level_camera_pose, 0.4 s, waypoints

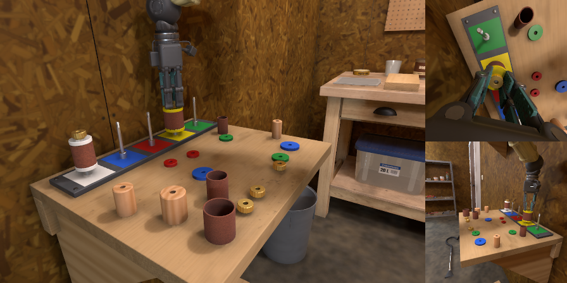R -119 170 747, -1 100 0, 35 0 -94, 25. Base. Camera 1165, -2 37 93, 100 4 0
R470543437499600500535500406025 B500500500

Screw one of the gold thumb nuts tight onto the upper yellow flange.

R470543437499600500495500400016
